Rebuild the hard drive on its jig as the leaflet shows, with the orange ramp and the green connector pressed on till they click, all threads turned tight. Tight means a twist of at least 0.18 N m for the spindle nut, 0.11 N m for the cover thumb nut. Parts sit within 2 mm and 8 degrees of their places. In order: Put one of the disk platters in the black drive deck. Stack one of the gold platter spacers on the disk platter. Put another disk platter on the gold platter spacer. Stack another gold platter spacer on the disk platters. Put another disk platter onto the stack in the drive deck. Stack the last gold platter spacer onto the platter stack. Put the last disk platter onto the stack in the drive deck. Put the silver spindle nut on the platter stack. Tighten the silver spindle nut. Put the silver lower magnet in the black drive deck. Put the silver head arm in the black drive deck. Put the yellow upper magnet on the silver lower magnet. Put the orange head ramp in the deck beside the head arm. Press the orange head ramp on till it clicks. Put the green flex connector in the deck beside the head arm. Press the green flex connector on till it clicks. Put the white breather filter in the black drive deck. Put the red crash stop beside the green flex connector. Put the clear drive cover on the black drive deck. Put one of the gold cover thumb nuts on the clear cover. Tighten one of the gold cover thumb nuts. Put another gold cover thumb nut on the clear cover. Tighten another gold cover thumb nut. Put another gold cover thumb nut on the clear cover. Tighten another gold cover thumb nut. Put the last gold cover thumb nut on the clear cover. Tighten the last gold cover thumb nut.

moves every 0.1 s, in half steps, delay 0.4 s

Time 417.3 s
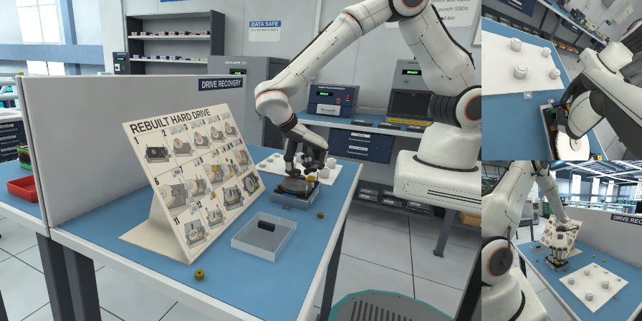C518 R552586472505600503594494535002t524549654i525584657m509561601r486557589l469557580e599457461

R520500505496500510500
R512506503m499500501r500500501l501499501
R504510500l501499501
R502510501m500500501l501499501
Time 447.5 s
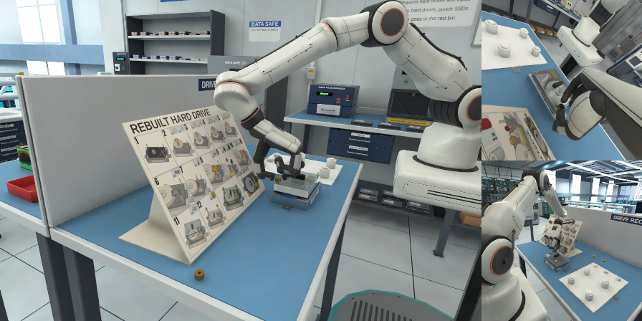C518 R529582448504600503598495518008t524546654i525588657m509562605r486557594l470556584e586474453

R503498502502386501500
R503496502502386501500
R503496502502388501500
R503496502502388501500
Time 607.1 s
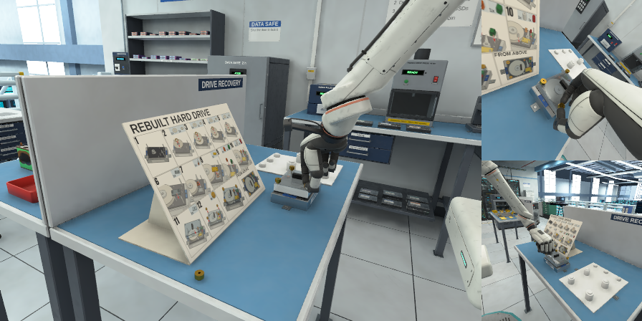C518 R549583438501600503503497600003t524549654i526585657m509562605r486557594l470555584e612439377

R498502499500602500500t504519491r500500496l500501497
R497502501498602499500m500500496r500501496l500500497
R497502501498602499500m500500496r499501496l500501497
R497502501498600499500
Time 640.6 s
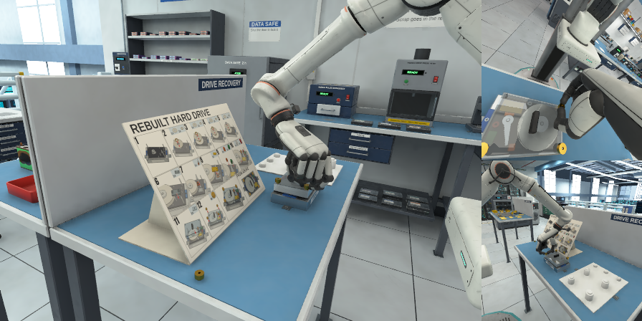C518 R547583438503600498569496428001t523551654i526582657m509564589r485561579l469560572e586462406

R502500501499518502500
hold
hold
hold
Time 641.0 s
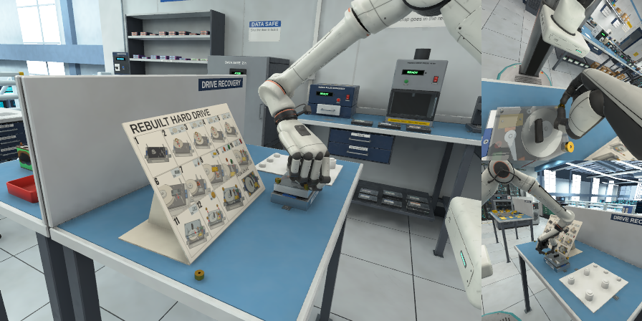C518 R547583438503600497546496411001t523551654i526582657m509564589r485561579l469560572e589462409

R503500499500496500500t503513494i502488494
R503500499500490500500t500499500i500499500
R503500499500480500500i500501500
R501500498500464500500t500498500i500501500
R501500498500430500500t500498500i500502500
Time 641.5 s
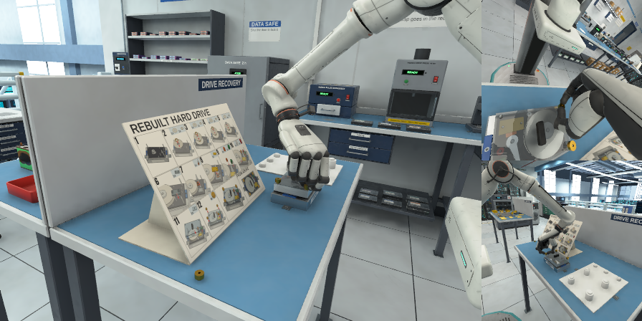C518 R547583438502600497544496410001t523550654i526582657m509564589r485561579l469560572e590462410

R502500497500398500500t500497500i500502500
R503498495501384498500t500497500i500503499
R503496495503382499500
R504496498503386499500m500498506r500499502l500499502
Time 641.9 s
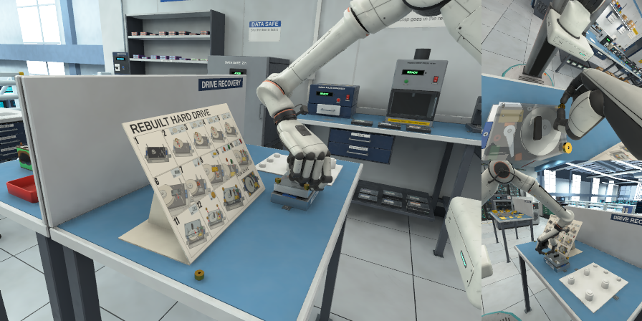C518 R548583438502600497562496421005t523548654i525585657m509564589r485561579l469560572e588462408

R503498499504384498500t501500500m500497510r501497509l501496505
R503498499504384498500m500498511r501498506l501497508
R503496499501392498500m500500509r501498509l500499504
R504496498501432498500m500502505r500499507l501498504
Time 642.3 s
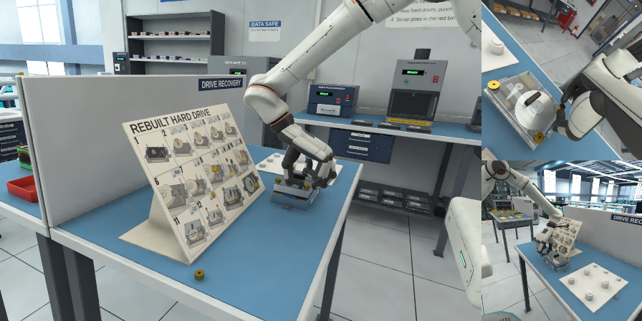C518 R548583438503600499600497495009t523545654i525588656m509564590r485561579l469560572e585458397

R502496497503476499500m500500503l501498504
R500498500m500500502
Rr500500501
R500500500500500500500l501501502
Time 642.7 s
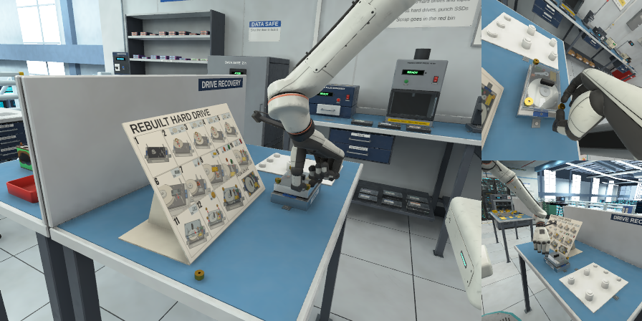C518 R549583438503600501573497569008t524545654i525588656m509561603r487558589l469557579e593448384

hold
R503498499
Rl500500501
hold
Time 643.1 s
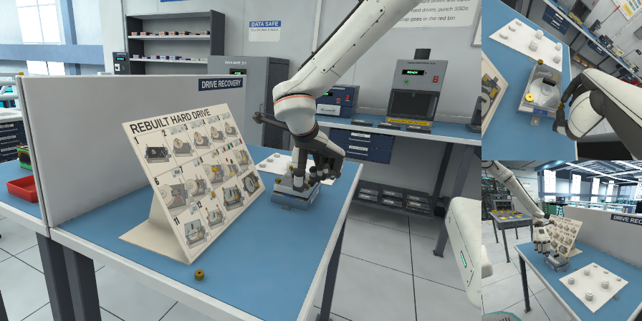C518 R548583438503600502570496571008t524545654i525588656m509562605r486557593l470555583e595446382

hold
Rt500505500i500495500
hold
Ri500495500
Rt500499500i500499500
Rt501508496i502491495m500500498r499500498l500501498
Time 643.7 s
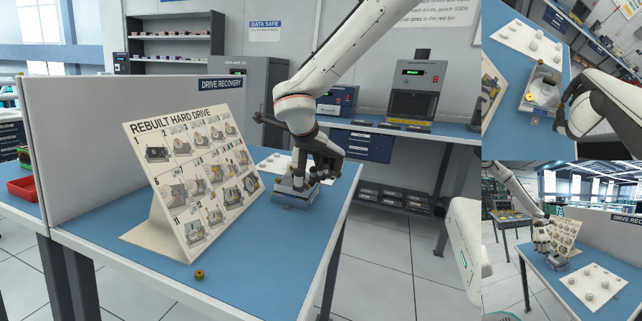C518 R549583438503600502570496571007t524546654i525587657m509562605r486557593l470555585e595446382

Rt503518491i504482490m500500495r499500496l501500496
Rt503525487i505476486r500500496l501501496
Ri504478487m500500495r500500496l501501496
R500498500500526500500t503525487i504477486m500500496r500500496l501501496
R500498500500572500500m500500496r500501496
R497500501500602500500i505477487m500500496r500501496l500501497
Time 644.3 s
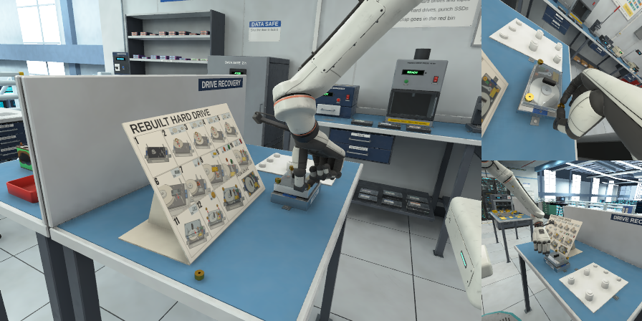C518 R549583438503600502570496571001t525550654i526583656m509562603r486557591l470556583e595446382

R497500501500614500500t506525486m500500496r500501496l500501497
R499500502499614502500m500500496r500501496l500501497
R498500503499612502500m500501496r500501496l500501497
R498500503499588502500
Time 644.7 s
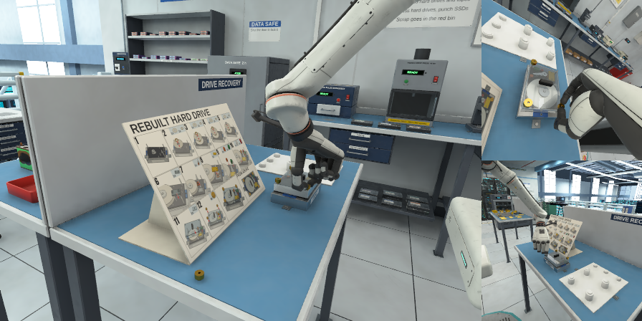C518 R549583438503600502585496552000t522550654i526582655m509562597r486557586l470557578e591450385

R499500502499542502500m500502498r499502498l500501498
hold
hold
hold
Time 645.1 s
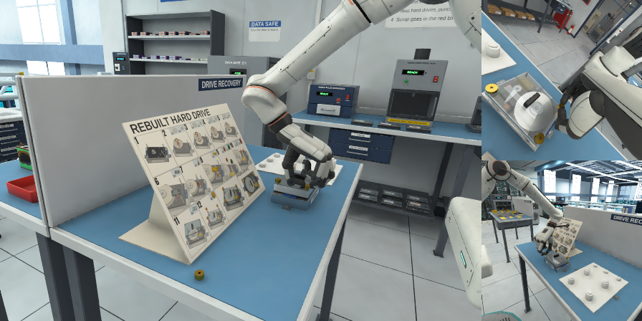C518 R548583437505600499592495462000t521551654i526582656m509562591r486559581l469559574e584461401

hold
R499500502499534502500
R499500502499564502500t509525486m500500499r500501499
R501500503499548502500
hold
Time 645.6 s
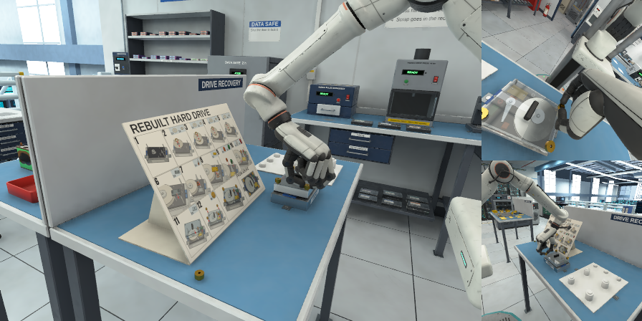C518 R548583437504600498588496452001t520551654i526582656m509564589r486560580l469559572e584461402

R500500500502504501500
hold
hold
R501500503501534503500
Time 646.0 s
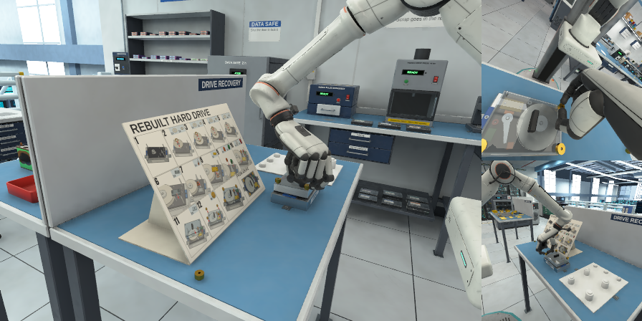C518 R548583437504600497570495429001t520551654i526582656m509564589r486561579l469559572e586463406

R501500503501564503500
R502500504500548500500
Rt510525486i504478488
hold
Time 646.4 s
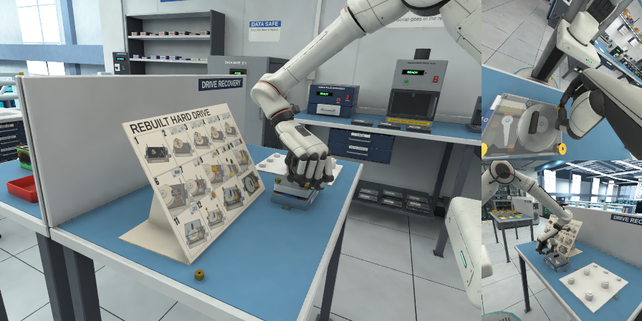C518 R548583437504600497569496428001t520551654i526582656m509564589r486561579l469559572e586463406

hold
Ri502478486
hold
hold
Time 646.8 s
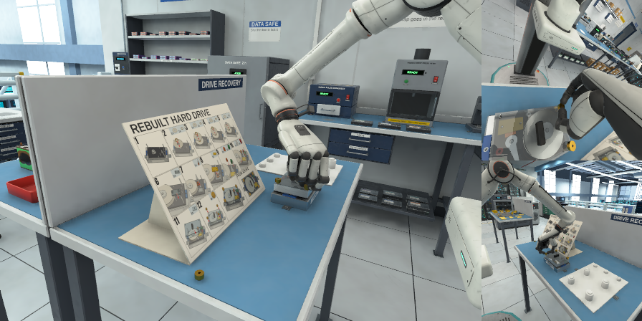C518 R547583437503600496544495410001t521551654i527582656m509564589r486561579l469559572e589462410

R505500503502496501500t505513494i500488494
R505500503502490501500t501500500i500499500
R505500503502480501500t501499500i501501500
R503500502500464500500t501498500i501502500
R504502500500430500500t500498500i500502500
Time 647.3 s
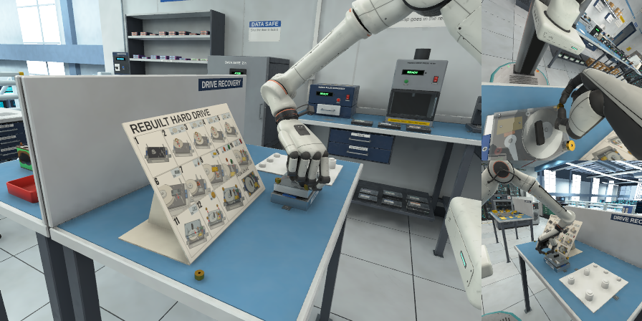C518 R547583437503600496544496410001t522551654i528582656m509564589r486561579l469559572e589462410

R504502498500400500500t500497500i500502500
R505500496503386499500t500497500i501502499
R504498498503384499500t500497500
R504496498503380499500t501499500i499501500m500499505r500499502l500499502
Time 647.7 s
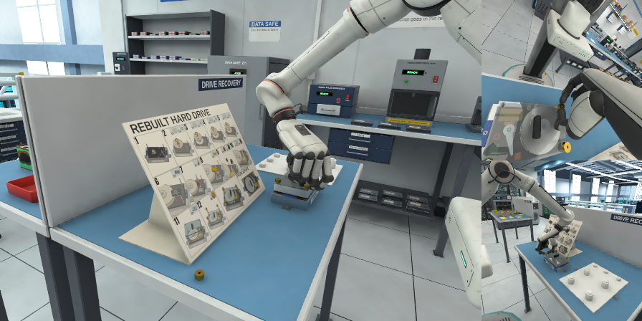C518 R547583438502600497562496422004t522549654i528585657m509564589r486561579l469559572e588462408

R504496498504382498500i497501500m500499508r500497509l501497508
R506498499504382498500t501500500m500499508r500499507l501498505
R504498500501392498500t501500500i498500500m500500509r500499504l501497505
R503498499501432498500t501500500m500500508r500500503l501498504
